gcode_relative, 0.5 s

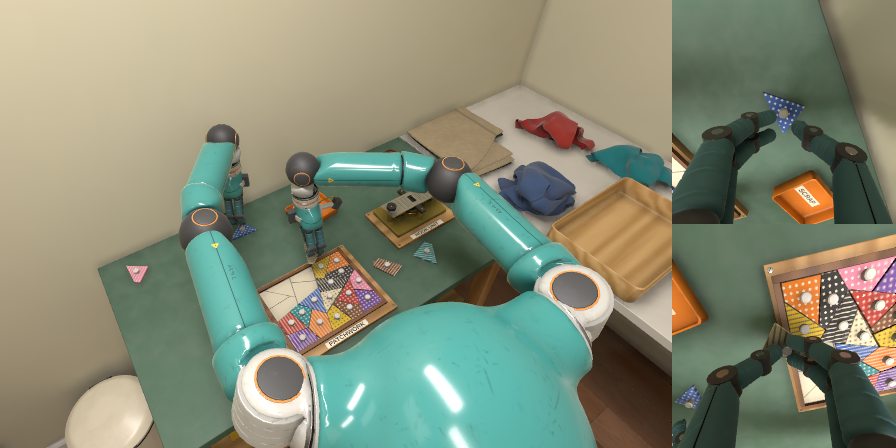R 518 77 71, -5 -1 -100, -99 -13 5, 4, tips 0 -10 144, 12 11 146, -12 10 146. L 688 229 61, -5 2 -100, 97 -25 -5, 16, tips 0 17 146, 12 -16 146, -12 -16 146. Base. Camera -152 219 882, 65 -20 -73, -30 -95 -1

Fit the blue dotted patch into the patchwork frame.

T1 G91 G1 X-28.7 Y22.1 Z-4.9 A-0.2 B-0.1 C-49.1 S0.0
